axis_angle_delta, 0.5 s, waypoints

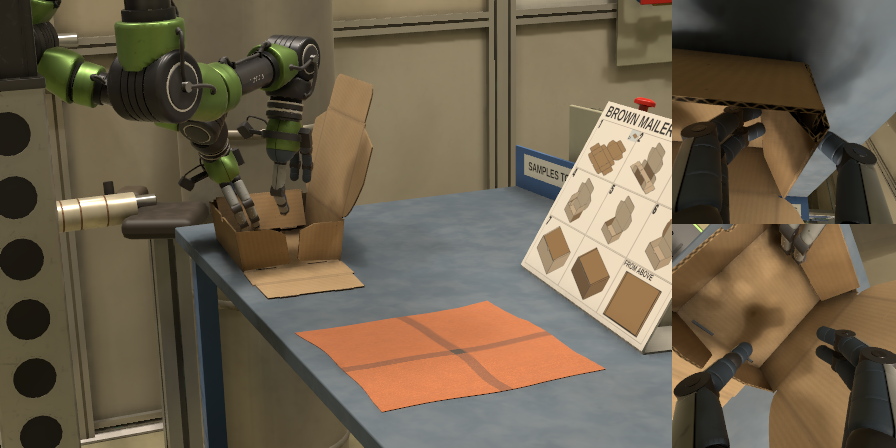R 352 31 120, 21 41 -89, 59 67 44, 70, tips 0 -44 146, 12 43 146, -12 43 146. L 313 201 34, 34 -3 -94, 8 100 0, 36, tips 0 24 144, 12 -32 146, -12 -27 146. Base. Camera -243 -1759 536, 34 91 -25, 93 -36 -4

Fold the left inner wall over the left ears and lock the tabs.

right position: -1.8 -3.4 0.1; rotation: 0.06 0.31 -0.95 15.2; gripper: 8.8; thumb: 0.0 -1.1 0.0; index: 0.0 1.0 0.0; middle: 0.0 1.1 0.0
left position: 0.0 0.1 -0.3; rotation: 0.93 -0.10 0.36 0.4; gripper: 2.1; thumb: 0.0 -0.5 -0.2; index: 0.0 0.5 0.0; middle: 0.0 0.5 0.0
base: 0.0 0.0 0.0
